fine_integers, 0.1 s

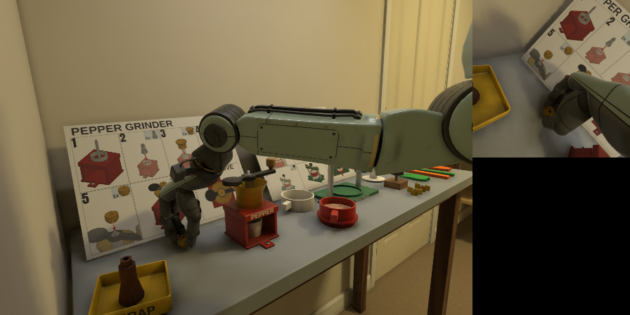R 531 290 884, 0 0 -100, 96 27 0, 18, tips 20 35 148, 31 73 150, 8 71 149, -14 48 75. Camera 40 459 1152, 83 -53 -20, -55 -84 -5
53067,28981,88414,-18905,-25066,75,1765,1990,3540,14800,3115,7335,14976,781,7096,14943,-1365,4819,7535

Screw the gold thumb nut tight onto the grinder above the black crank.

53008,28875,90703,-18611,-25359,-26,265,1990,4540,14600,3015,6735,14776,781,6496,14743,-1365,4819,7293
